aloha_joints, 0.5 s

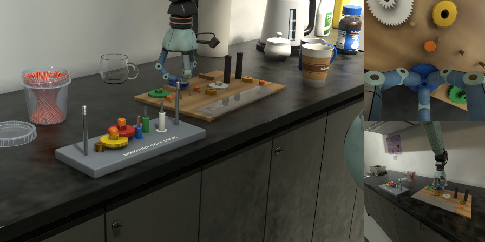R joints -7 48 80 -1 44 -91, 572 71 28, 1 1 -100, -15 99 0, 12, tips 0 -15 132, 12 7 132, -12 7 132. Torso joints 274. Base. Camera -505 1048 447, 69 -64 -34, -67 -74 3
[-0.117, 0.835, 1.390, -0.017, 0.772, -1.592, 0.09, 0.000, -0.015, 0.132, 0.012, 0.007, 0.132, -0.012, 0.007, 0.132, 0.274, 0.000, 0.000, 0.000]

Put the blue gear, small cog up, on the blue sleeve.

[-0.245, 0.683, 1.572, -0.050, 0.740, -1.353, 0.02, 0.000, -0.011, 0.130, 0.007, 0.004, 0.130, -0.008, 0.005, 0.130, 0.274, 0.000, 0.000, 0.000]
